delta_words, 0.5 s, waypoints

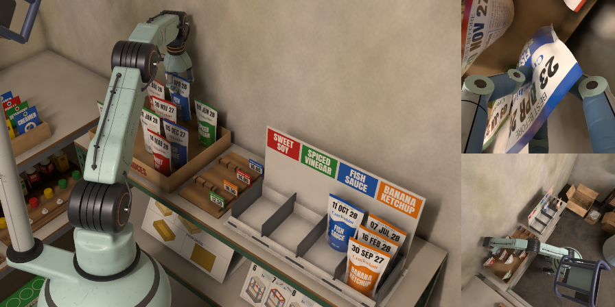R -182 963 1496, 0 100 3, 61 -2 79, 9, tips 0 -14 147, 10 7 147, -9 6 147. Base. Camera 1146, 0 64 77, 100 1 0

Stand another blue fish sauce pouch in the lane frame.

R right 9 up 120 near 14 tipaway 0 close 9t500507497i492495496m507495496 B500500500
